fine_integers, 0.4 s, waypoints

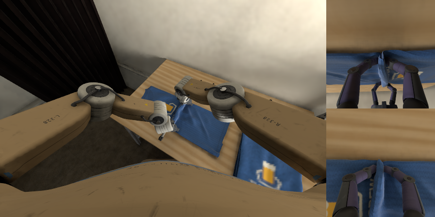R 540 -158 15, 41 -24 -88, -52 -85 0, 12, tips 0 -16 142, 0 12 142. L 358 -54 15, 36 -22 -91, 52 85 0, 7, tips 0 15 142, 0 -9 141. Base. Head 0 57. Camera 87 0 647, 54 0 -84, 0 -100 0
53994,-15847,1487,28205,-7903,7112,1166,0,-1606,14249,0,1220,14195,35819,-5378,1495,7352,26148,-1595,654,0,1459,14233,0,-855,14107,0,0,0,3,10003

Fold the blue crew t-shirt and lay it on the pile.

53740,-16055,1242,28183,-7892,7025,3040,0,-2476,14553,0,2355,14634,35681,-5420,1400,7366,26176,-1616,2801,0,2398,14592,0,-2279,14625,-5,-3,-2,6,10003
